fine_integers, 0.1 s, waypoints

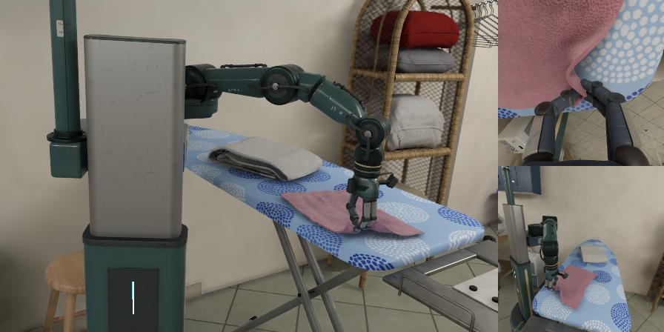R -102 -509 932, 4 2 -100, -92 -39 -4, 0, tips 0 -7 121, 10 5 122, -10 7 122. Camera -1167 -163 1385, 95 -8 -29, -6 -100 6
-10197,-50928,93176,-25865,17190,-347,0,0,-665,12069,967,498,12210,-967,665,12200

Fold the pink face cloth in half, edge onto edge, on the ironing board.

-8851,-50992,94182,-25395,18095,-139,3,0,-12,11767,967,-242,11895,-967,192,11995
